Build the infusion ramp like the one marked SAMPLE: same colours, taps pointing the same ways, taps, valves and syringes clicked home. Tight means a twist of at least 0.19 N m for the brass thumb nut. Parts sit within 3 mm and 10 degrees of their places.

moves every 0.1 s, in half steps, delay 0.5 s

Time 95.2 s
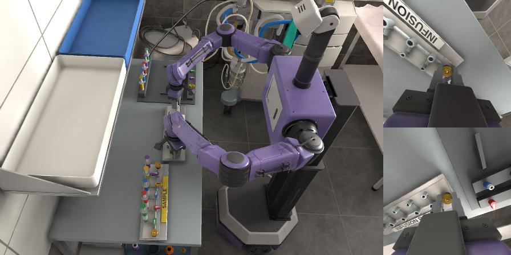C552 R496784509500600500541500591024e554720569 L497784436500600500545500411023e545705371

R501500502500514500500 L500500500500514500504
hold
hold
hold
hold
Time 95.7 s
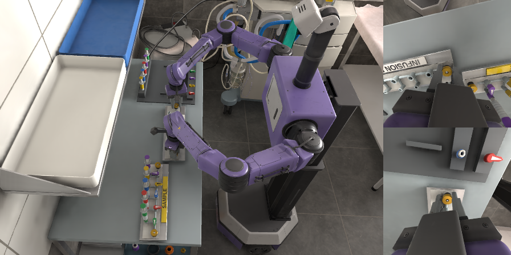C552 R496784510500600500597500524025e553715569 L497784436500600500458500409025e545711370

L500500500500544500500e500516497
L500500500500580500500
L500500500500576500500
L502500499500540500504
hold
L502500499500502500500
hold
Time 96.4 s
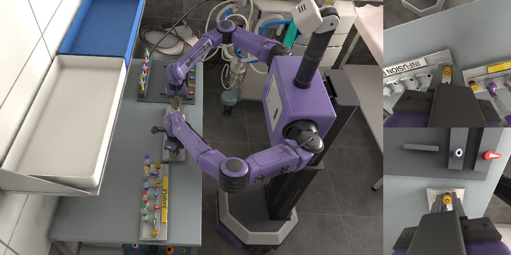C552 R495784510500600500598500521024e554715569 L497784436500600500452500413025e545712370

hold
hold
R500500500500500500510 L500500500500500500510
R500500500500500500509 L500500500500500500509
R500498500
hold
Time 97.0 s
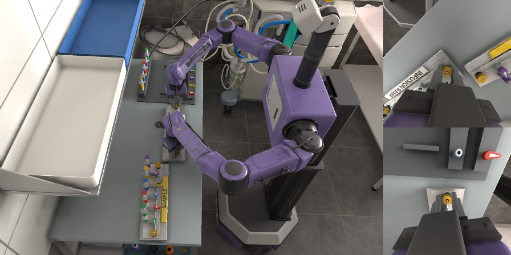C552 R495784510500600500598500521024e554714569 L497784436500600500425500433025e545714369

hold
hold
R501486502500500500495 L503484497500500500505
R504460505e505488506 L506456492
R513448515500480500500e516486518 L516438470500494500500
R526456530500446500500e528498532 L533440434498484501500
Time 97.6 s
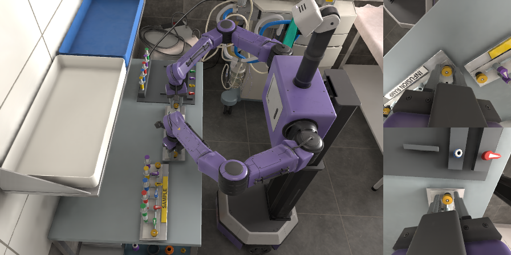C552 R495784510500600500598500521033e554714569 L497784436500600500425500434034e545714369

R538478546500416500500e541506544 L547454402500474500500e560478410
R544490557502402499500e549512550 L556464387500472500500e576488399
R546496561502398499500e555514550 L557468383500472500500
R547498563502398499500e558516548 L557470383499472498500
R546502561500398500500e561516545 L557470383499470498500
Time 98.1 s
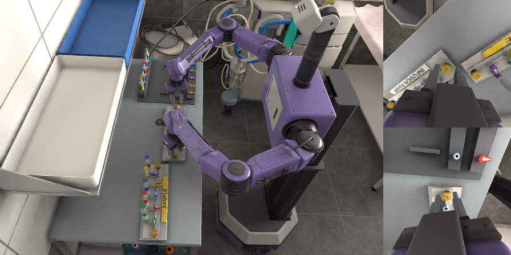C552 R497778511500600500596500527028e555713570 L498776433500600500427500432039e546711367

R546502561500398500500e560510541 L556470385499470498500
R539512551500414500500e552508532 L557470383499470498500
R528524534502442499500e537514521 L557470383500472497500
R515530517502470499500e516510510 L557470383500472497500
Re505508503 L557470383499472498500
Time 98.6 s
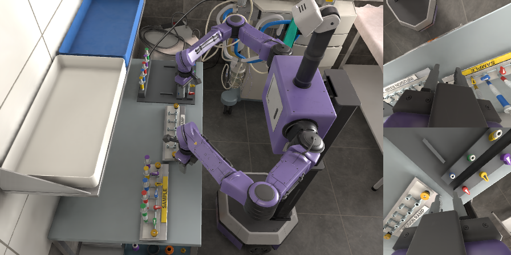C552 R506775524500600500551500586028e566715581 L510768409499600500443500418039e563708346

R500508503 L557472383499470498500
L557470383499470498500
L556472385499470498500
L554474386499472498500
L546480407499476498500
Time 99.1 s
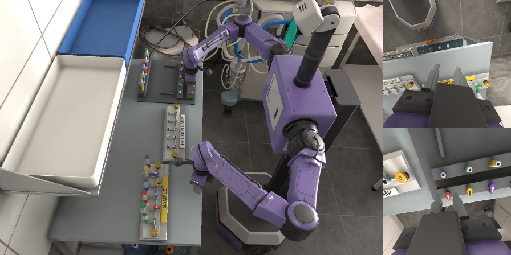C552 R513779533500600500503500600028e576718588 L523761383499600501462500407039e587709332

L528486441
L513492473
hold
hold
hold
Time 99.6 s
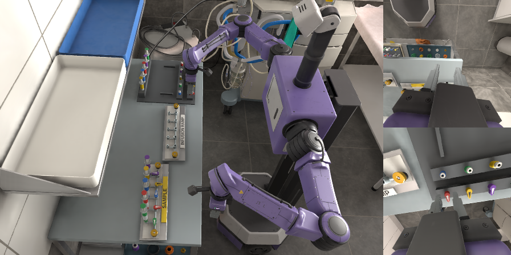C552 R513780533500600500503500600028e576718588 L535755358499600501483500401039e611717328

hold
R502510499
R500520500
R500528500
R500526500
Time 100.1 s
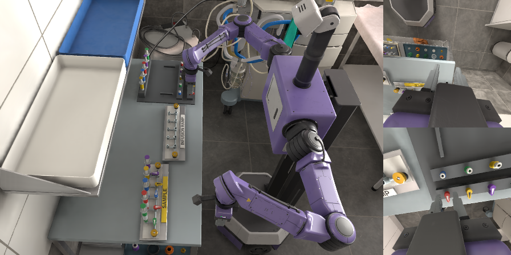C552 R513780533500600500503500600028e576718588 L538753353500600500488500401039e616719328

R502518499
hold
R500502500
R500500500500500500483
hold
hold
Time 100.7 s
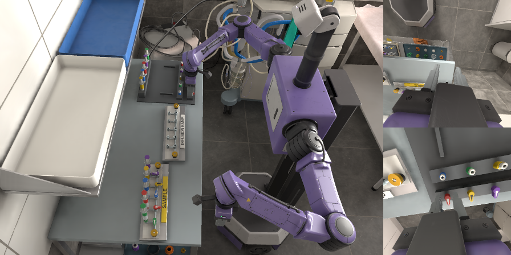C552 R513784533500600500503500600028e576719588 L538754353500600500488500401039e616719328

hold
R500496500
R500482500
R499462498
R494440481
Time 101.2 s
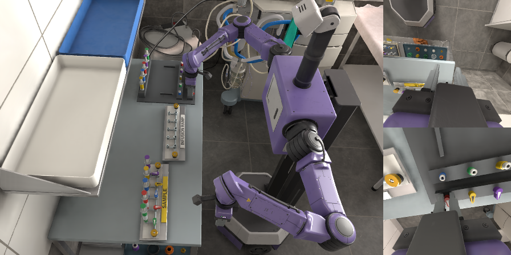C552 R513785533500600500503500600014e576719588 L538754353500600500488500401039e616719328

R491432457
R482446422500498500500e443484468
R476472396e424492450
R471490379e415500433
R470498375500498500500e413500425
R470498375e419496417
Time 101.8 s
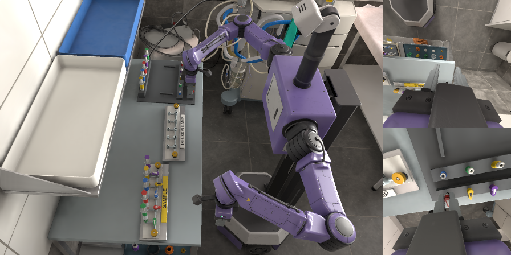C552 R513779532500600500503500600014e575717588 L538753353500600500488500401039e616719328

R470496375498498501500e426494413
R471496373e432496408
R470496375498498501500e439496400
R470498375e446500396
R468498376e452500388
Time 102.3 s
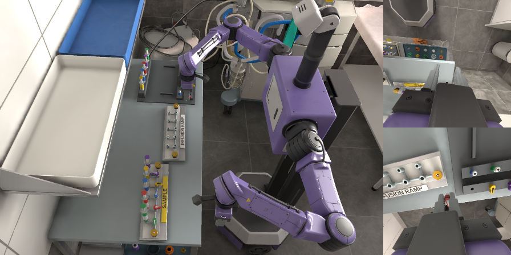C552 R508772510500600501502499600014e560715576 L538754352500600500488500401039e616719328

R471502379498498501500e461500385
R473508388e470508393
R481526421
R489540457
R494536487
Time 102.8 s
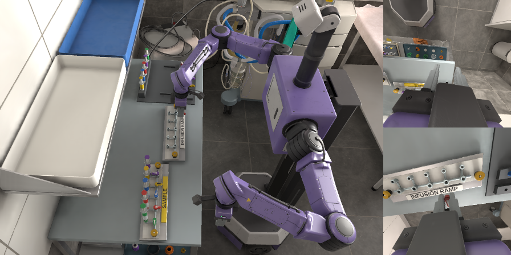C552 R501771482500600500501500600014e544714554 L538754352500600500488500401039e616719328

hold
hold
hold
R502500499
hold
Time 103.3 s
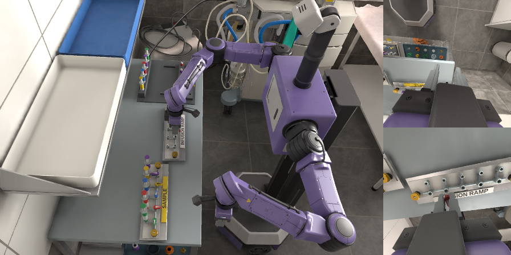C552 R496775461500600500500500600014e538716533 L538754352500600500488500401039e616719328

R501504502500502500500
R501506502500504500500
R501510502500504500500
R501514502500504500493
R501520502500502500493
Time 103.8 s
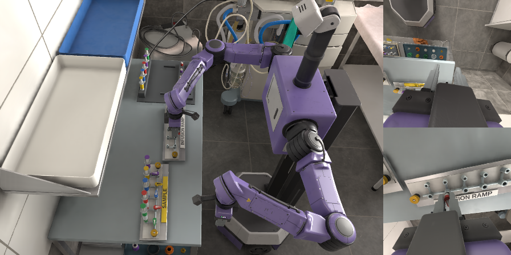C552 R496777460500600500500500600014e538717533 L538754352500600500488500401039e616719328

R500524500500500500493
R500518500
hold
hold
hold
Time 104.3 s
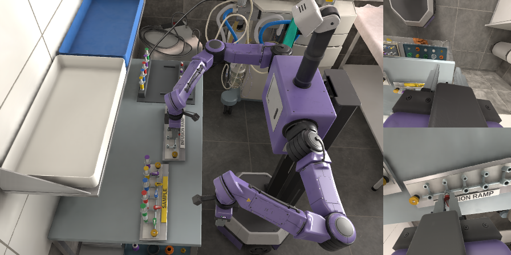C552 R496779460500600500502500600013e538718533 L538754352500600500488500401039e616719328

R500520500
R500534500e502522499
R500536500e503528500
Re502524499
R500536500
hold
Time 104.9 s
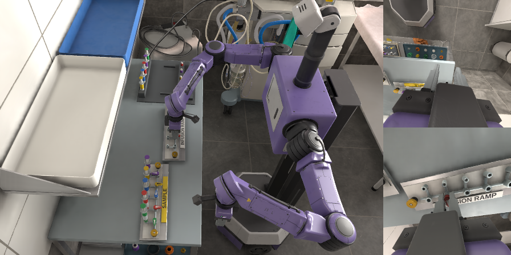C552 R496781460500600500502500600013e538719533 L538754353500600500488500401039e616719328

hold
R500532500
R500518500
R500502500
R500500500
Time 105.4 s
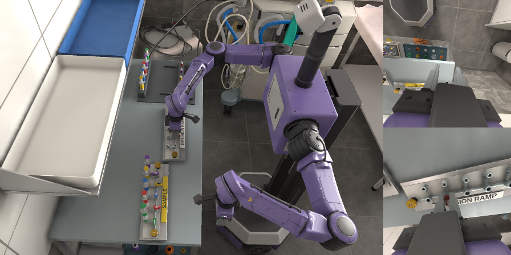C552 R496782461498600500502501600013e539720533 L539753353499600500488500401039e616719328

R500498500
hold
hold
hold
R500498500500500500510
R500498500500500500509
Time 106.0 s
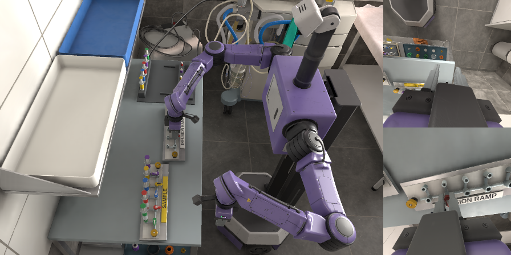C552 R496782461500600500502500600013e538719533 L538754352500600500488500401039e616719328

hold
hold
R501496502500500500506
R501472504
R503450516e500474516
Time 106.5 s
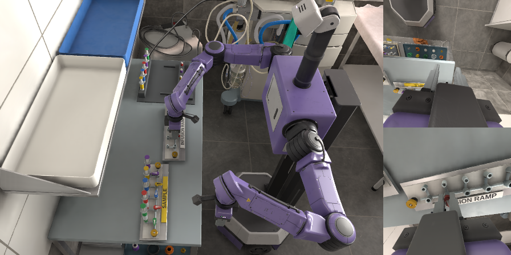C552 R496782460500600500502500600024e538719533 L538753352500600500488500401039e616719328

R508450552e508478552
R514470592e520488586
R516490622e530496610
R518498630e539500612
R520502632e547504608
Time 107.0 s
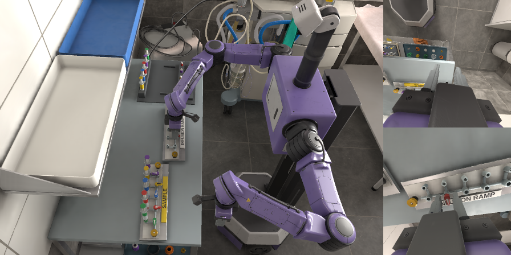C552 R496779461500600500502500600028e538718533 L538754352500600500488500401039e616719328

R520504629e554506601
R520504629e560504596
R518504630e565502589
R520504632e571502584
R520504632e574504576
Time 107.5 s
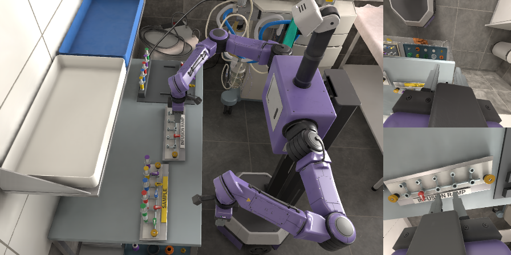C552 R499773482499600499502501600028e543715551 L538753353500600500488500401039e616719328

R521504630e576504569
R520502629e577504560
R520502629e581504556
R518502630e579504548
R518504630502502499500
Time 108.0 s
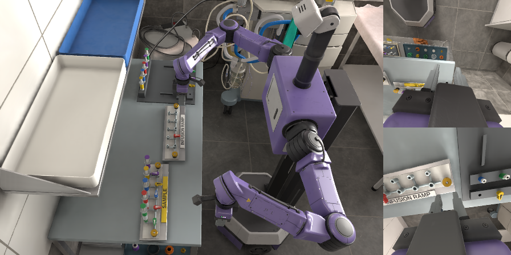C552 R503774511499600499502501600028e557716573 L538754353500600500488500401039e616719328

R517502629
R519504627
R519502627
R519502627
R519502627
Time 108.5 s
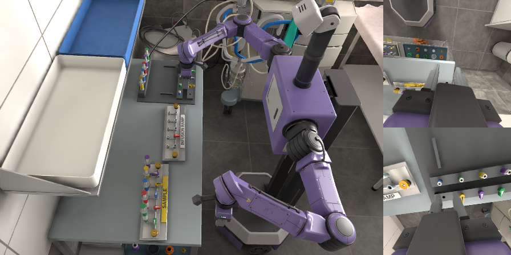C552 R507774540500600499502501600028e575717587 L538754352500600500488500401039e616719328

R519502627
R518506620
R514520594
R509532562
R505530530
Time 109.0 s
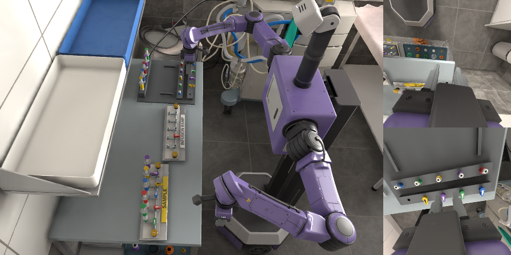C552 R511775569500600499503501600028e590716594 L538754353500600500488500401039e616719328

hold
hold
hold
hold
hold
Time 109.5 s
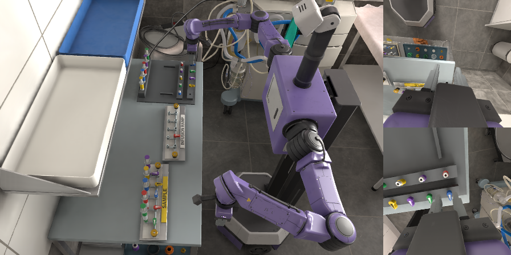C552 R514779590500600499503501600028e598716596 L538753353500600500488500401039e616719328

R499510498
R500520497
R502528499
R502526499
R500518500
R500508500
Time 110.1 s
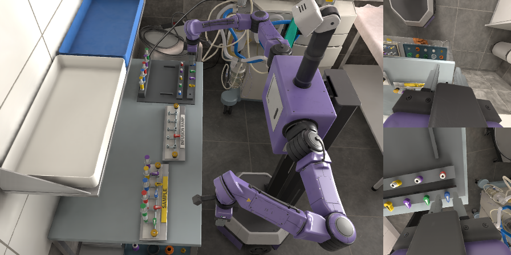C552 R515780591500600500503500600028e598716596 L538754353500600500488500401039e616719328

hold
R500500500500500500483
hold
hold
hold
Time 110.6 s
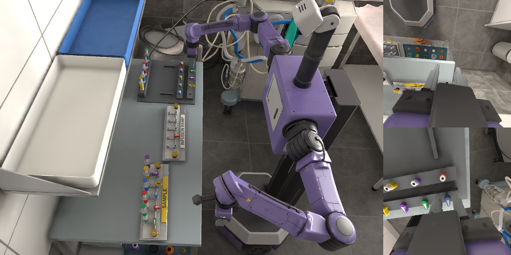C552 R515785591500600500503500600028e597717595 L538754353500600500488500401039e616719328

R500496500
R500480500
R500462497
R498442486500494500500
R495436467500488500500
R491450438500476500500
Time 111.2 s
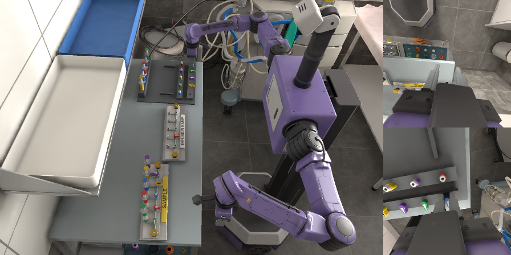C552 R515785591500600500503500600014e597717595 L538754353500600500488500401039e616719328

R486472414500466500500
R483492395500458500500e467506492 Le501500502
R480498387500456500500
R482502385500456500500
R482500385500456500500
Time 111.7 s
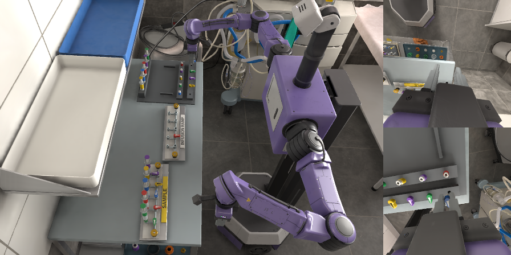C552 R514776589500600500500500600014e598716596 L538753353500600500488500401039e616719328

R482500385500454500500
R482500385500454500500e438508475 Le498500501
R482500385499454498500
R482500385497456500500
R480498387498456501500
